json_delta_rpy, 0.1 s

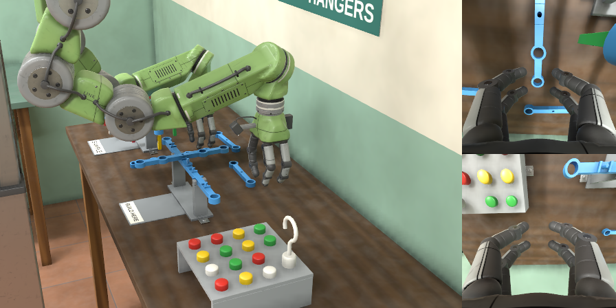R 444 -264 994, -1 0 -100, -1 100 0, 31, tips 19 -23 147, 18 24 147, -18 24 146, -18 -24 146. L 470 261 865, 0 0 -100, -4 100 0, 40, tips 18 28 146, 18 -28 146, -18 -28 146, -18 28 146. Base. Camera -82 -1333 1584, 34 84 -41, 93 -38 0

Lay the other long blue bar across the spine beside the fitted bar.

{"left": {"position": {"x": -0.9, "y": -1.0, "z": -9.0}, "rotation": {"roll": 0.0, "pitch": -0.5, "yaw": -0.4}, "grip": 0.30, "thumb": {"thumb_x": 0.0, "thumb_y": -2.1, "thumb_z": 0.0}, "index": {"index_x": 0.0, "index_y": 2.1, "index_z": 0.1}, "middle": {"middle_x": 0.0, "middle_y": 2.1, "middle_z": 0.1}, "ring": {"ring_x": 0.0, "ring_y": -2.1, "ring_z": 0.1}}}
